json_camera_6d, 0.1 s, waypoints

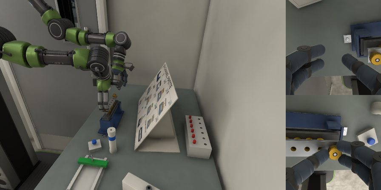R -171 55 734, -3 94 35, 3 35 -94, 10, tips 0 -14 145, 12 13 145, -12 14 146. L -123 -54 893, 2 82 58, -38 54 -75, 24, tips 0 21 146, 12 -20 147, -12 -20 147. Base. Camera 533, 2 -88 -47
{"right": {"position": [-0.171, 0.055, 0.734], "rotation": [0.999, 0.012, 0.041, 0.035, 0.350, -0.936], "gripper": 0.010, "thumb": [0.000, -0.014, 0.145], "index": [0.012, 0.013, 0.145], "middle": [-0.012, 0.014, 0.146]}, "left": {"position": [-0.123, -0.054, 0.893], "rotation": [0.924, 0.202, -0.324, -0.381, 0.542, -0.749], "gripper": 0.024, "thumb": [0.000, 0.021, 0.146], "index": [0.012, -0.020, 0.147], "middle": [-0.012, -0.020, 0.147]}, "base": [0.000, 0.000, 0.000]}

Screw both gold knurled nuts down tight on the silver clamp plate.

{"right": {"position": [-0.168, 0.055, 0.734], "rotation": [0.806, 0.295, -0.513, -0.584, 0.262, -0.768], "gripper": 0.000, "thumb": [0.000, -0.008, 0.143], "index": [0.012, 0.010, 0.145], "middle": [-0.012, 0.008, 0.144]}, "left": {"position": [-0.142, -0.030, 0.849], "rotation": [0.970, -0.100, 0.223, 0.239, 0.571, -0.785], "gripper": 0.023, "thumb": [0.000, 0.021, 0.146], "index": [0.012, -0.019, 0.147], "middle": [-0.012, -0.020, 0.147]}, "base": [0.000, 0.000, 0.000]}
